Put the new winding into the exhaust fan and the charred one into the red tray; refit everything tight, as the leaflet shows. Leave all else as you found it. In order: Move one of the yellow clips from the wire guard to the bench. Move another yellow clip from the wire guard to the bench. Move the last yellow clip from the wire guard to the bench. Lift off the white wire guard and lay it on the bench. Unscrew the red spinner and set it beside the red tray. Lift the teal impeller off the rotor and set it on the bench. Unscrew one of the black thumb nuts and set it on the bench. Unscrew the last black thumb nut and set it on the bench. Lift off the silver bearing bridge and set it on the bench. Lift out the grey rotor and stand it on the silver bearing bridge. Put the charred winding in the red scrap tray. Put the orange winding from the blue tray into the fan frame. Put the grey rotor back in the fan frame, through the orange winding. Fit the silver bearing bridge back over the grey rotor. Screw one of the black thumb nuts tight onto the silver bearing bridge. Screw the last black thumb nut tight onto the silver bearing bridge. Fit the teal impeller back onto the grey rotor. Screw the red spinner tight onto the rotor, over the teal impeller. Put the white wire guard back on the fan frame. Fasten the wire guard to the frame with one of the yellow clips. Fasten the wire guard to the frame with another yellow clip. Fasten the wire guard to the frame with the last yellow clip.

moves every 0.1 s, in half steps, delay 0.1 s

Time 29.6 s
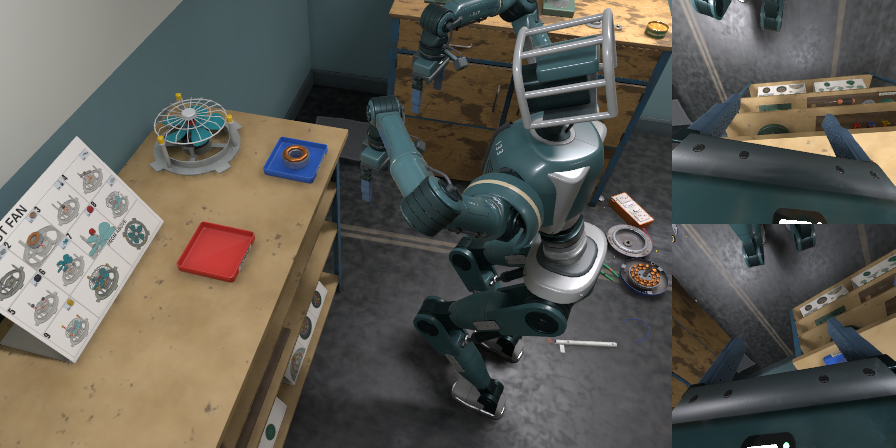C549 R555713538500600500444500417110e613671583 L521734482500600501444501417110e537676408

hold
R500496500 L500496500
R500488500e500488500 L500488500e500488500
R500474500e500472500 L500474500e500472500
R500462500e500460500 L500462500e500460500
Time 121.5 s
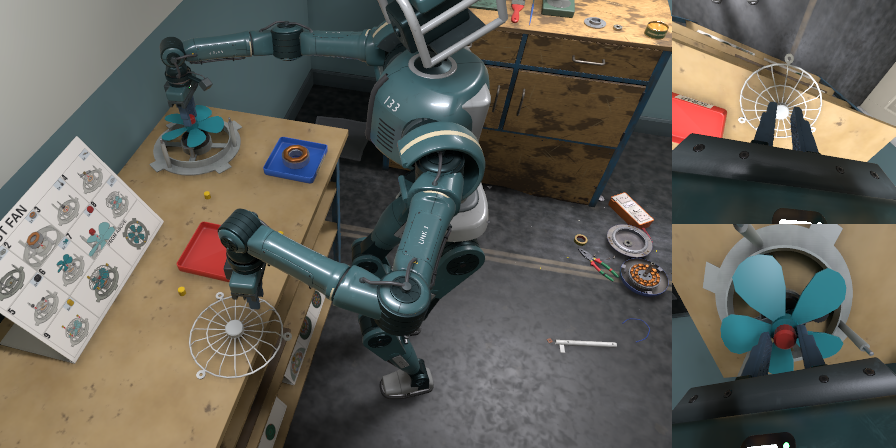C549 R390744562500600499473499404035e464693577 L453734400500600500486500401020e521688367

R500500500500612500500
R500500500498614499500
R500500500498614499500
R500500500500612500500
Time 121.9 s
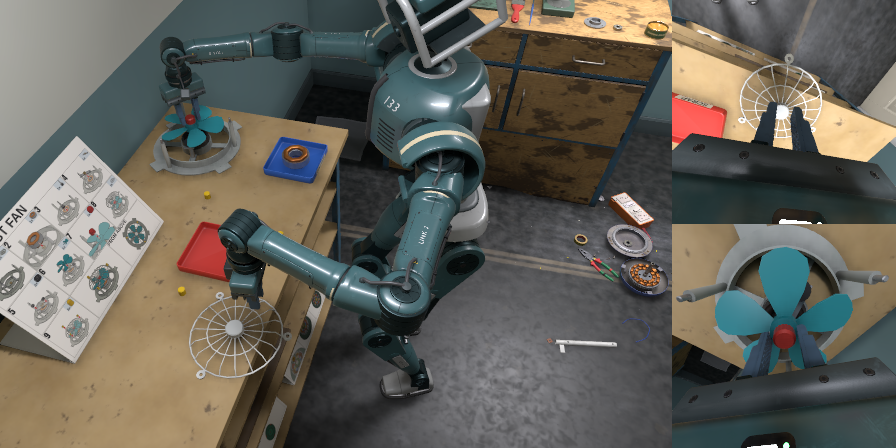C549 R390744562500600499412499453035e464694577 L453734400500600500486500401020e521688367

R500500500500612500500
R500498500500612500500
R499498502498612499500
R500500500500612500500
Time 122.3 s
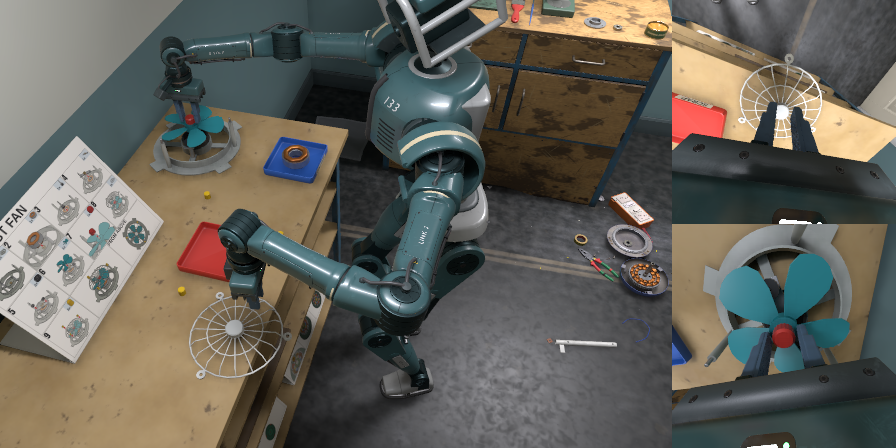C549 R390744562500600500405500531035e464694577 L453734400500600500486500401020e521688367

R500500500500612500500
R500498500500612500500
R500498500498612499500
R500500500498614499500
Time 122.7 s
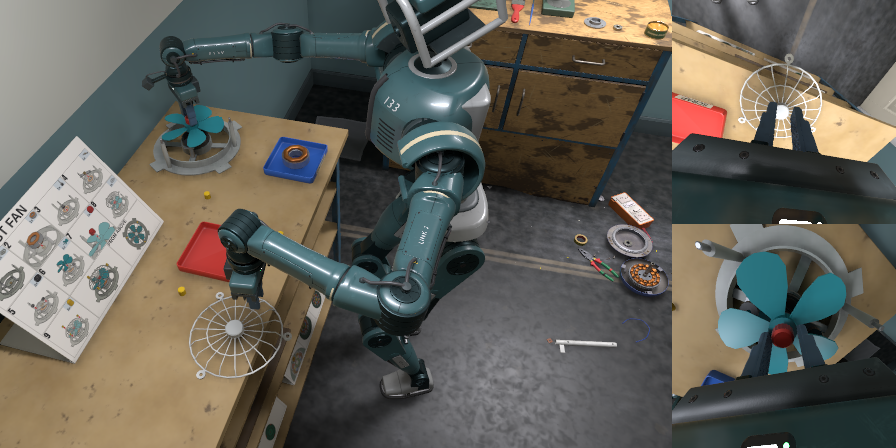C549 R390744562500600499456500590035e464694576 L453734400500600500486500401020e521688367

R500500500500612500500
R500498500500612500500
R500498500500612500500
R500500500498614499500
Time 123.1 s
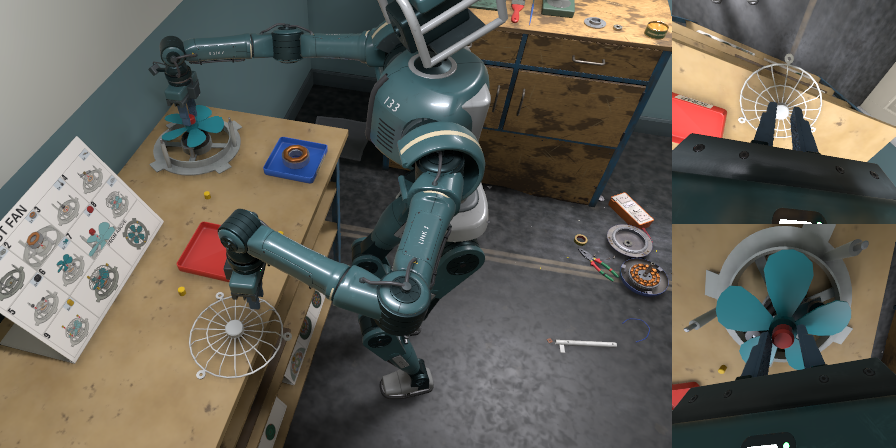C549 R390744562499600499535501594035e464695576 L453734400500600500486500401020e521688367

R500500500498612499500
R500500500501612498500
R500498500501606498500
R499498497500568500500
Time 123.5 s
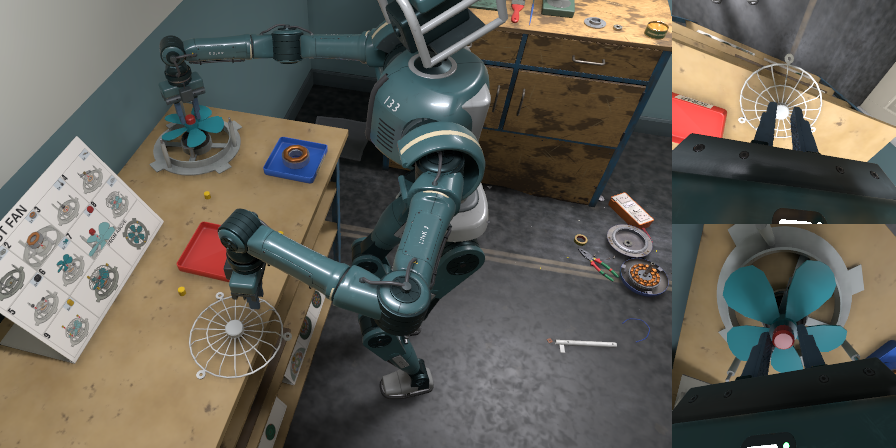C549 R390744562500600500592500540035e464695576 L453734400500600500486500401020e521688367

R500500500500526500500
R500502500
R500500500500500500465
hold
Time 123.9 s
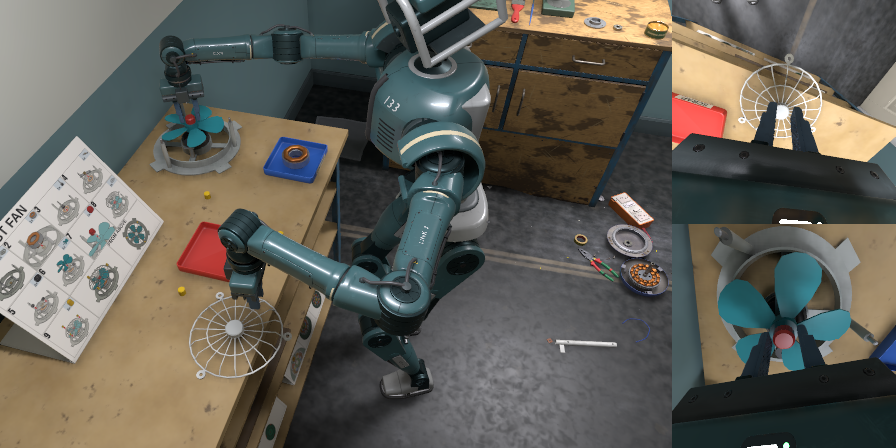C549 R390743562500600500598500520035e464695576 L453734400500600500486500401020e521688367

R500500500
hold
hold
hold
R500504500e500510496
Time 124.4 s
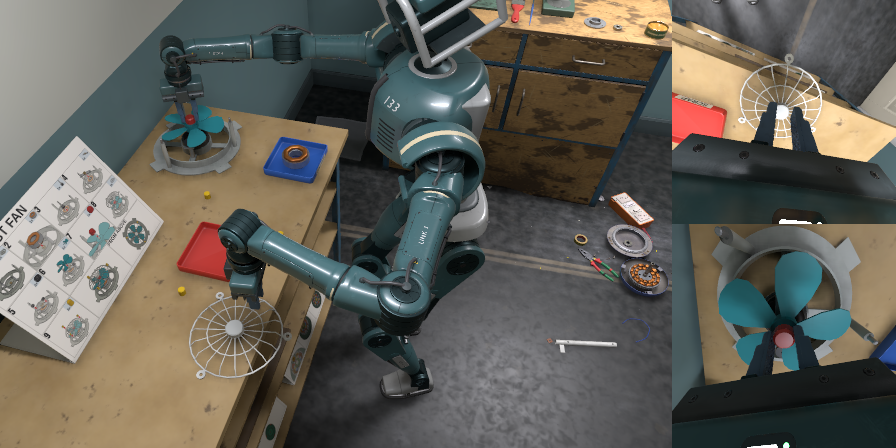C549 R390743562499600500598501520027e464695576 L453734400500600500486500401020e521688367

R500508500500492500500
R500510500500454500500
R500510500500414500500
R500510500500392500500
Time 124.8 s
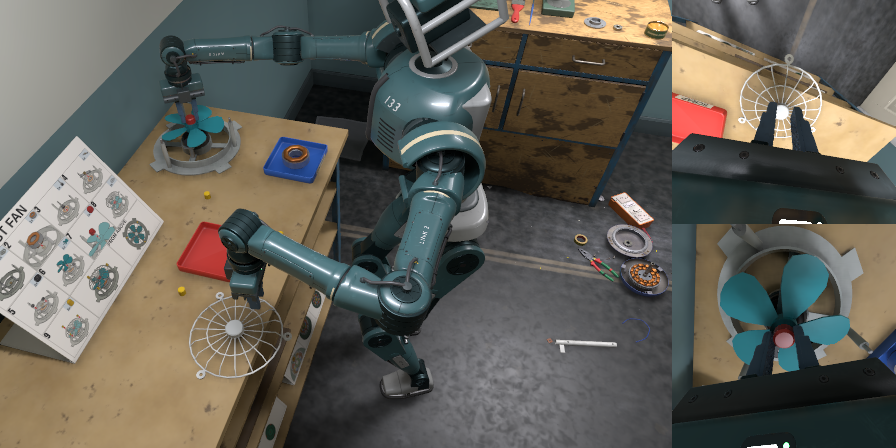C549 R390743562499600500592501540027e464696575 L453734400500600500486500401020e521688367

R500510500500388500500
R500510500500388500500
R500510500500386500500
R501510503501386498500
